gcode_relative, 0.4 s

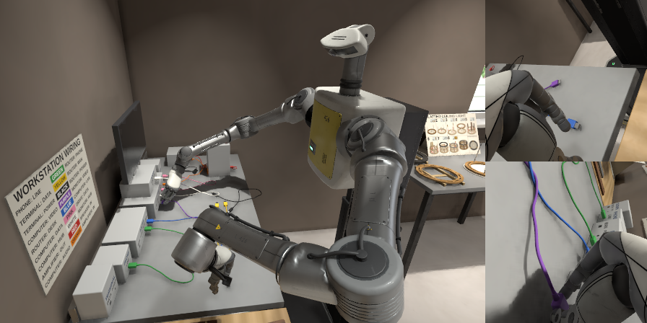R 719 -343 37, 55 0 -84, -1 100 0, 5, tips 16 35 133, 17 66 136, 7 49 68, -11 47 60. L 486 269 142, 8 -5 -100, 57 82 0, 19, tips 15 -26 134, 16 -75 135, 7 -47 80, -11 -43 71. Base. Camera 506 828 776, -12 -90 -42, -99 13 1

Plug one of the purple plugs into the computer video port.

T1 G91 G1 X3.7 Y-1.7 Z-0.5 A1.8 B-3.2 C0.4 S0.0
T2 G91 G1 X0.0 Y0.0 Z0.0 A0.0 B0.0 C0.0 S18.6
